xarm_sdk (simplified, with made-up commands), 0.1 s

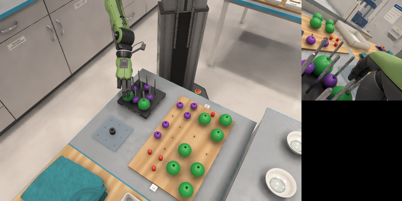R 389 -346 69, 25 -11 -96, 96 -7 26, 54, tips 15 12 125, 23 82 126, 7 81 126, -10 40 66. Base. Camera 1062 -321 843, -61 7 -79, 12 99 0
arm.set_servo_cartesian([388.8, -345.8, 69.5, 165.0, 5.0, 84.4])
arm.set_gripper_position(480)
arm.move_thumb(14.8, 12.3, 124.6)
arm.move_index(23.3, 81.9, 125.8)
arm.move_middle(6.5, 81.1, 125.7)
arm.move_ring(-10.2, 39.8, 65.9)
base.move(0.0, 0.0, 0.0)

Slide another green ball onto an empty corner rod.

arm.set_servo_cartesian([390.0, -344.2, 115.4, 165.0, 5.0, 84.3])
arm.set_gripper_position(482)
arm.move_thumb(14.7, 12.4, 124.6)
arm.move_index(23.3, 81.8, 125.8)
arm.move_middle(6.5, 81.3, 125.7)
arm.move_ring(-10.2, 39.8, 66.1)
